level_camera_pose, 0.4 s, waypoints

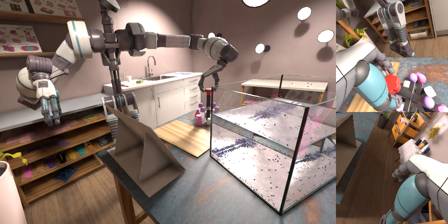R -524 218 643, 0 100 0, 47 0 -88, 119, tips 21 -14 152, 30 130 154, 6 130 155. L 270 230 1045, 1 100 0, 99 -1 -12, 57, tips 21 -19 153, 30 -97 155, 6 -97 155. Camera 470, -2 34 94, 100 7 0
R369554411500600500547500412119t500500500i500500500m500500500 L568558511501600500599499488057t500500500i500500500m500500500

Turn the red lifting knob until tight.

L566557511500600500573500569057
